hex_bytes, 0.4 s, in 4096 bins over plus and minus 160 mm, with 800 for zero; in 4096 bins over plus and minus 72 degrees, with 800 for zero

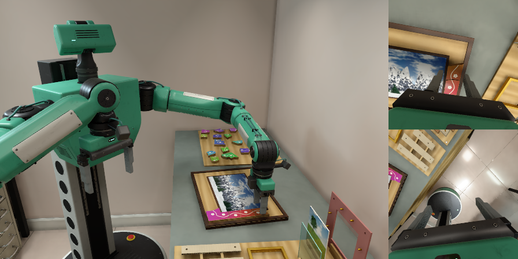R -214 346 604, -1 100 -1, -60 -1 -80, 110. L 221 587 816, 0 100 0, 14 0 -99, 51. Base. Camera 638, -1 35 94, 100 1 0

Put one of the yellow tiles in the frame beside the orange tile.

7FF7FF7FF8008008000009704696FB7FE80390488E800800800
